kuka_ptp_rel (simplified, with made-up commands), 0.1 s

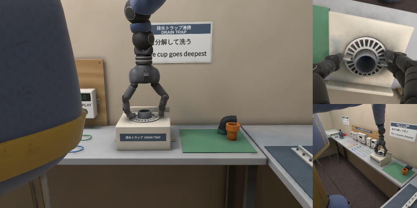R joints 101 -12 -121 82 -58 14 50, 695 282 111, 0 0 -100, -72 70 0, 94, tips 0 -59 176, 15 53 179, -15 62 178. Torso joints 843. Base. Camera 37 -368 373, 72 65 -24, 67 -75 -2

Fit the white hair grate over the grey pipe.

PTP_REL {A1 -0.09, A2 -0.06, A3 -0.05, A4 -0.13, A5 0.02, A6 -0.01, A7 -0.05}
GRIP(78.3)
